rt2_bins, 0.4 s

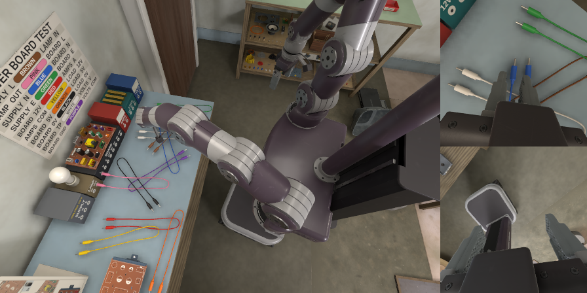R 190 -355 225, 0 0 -100, -34 -94 0, 94. L 649 -20 67, 30 -39 -87, -79 -62 0, 23. Base. Camera 195 350 872, 15 -42 -90, -92 -39 4

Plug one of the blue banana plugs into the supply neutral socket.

0 128 128 128 128 128 128 0 127 125 127 127 129 125 193 128 128 128
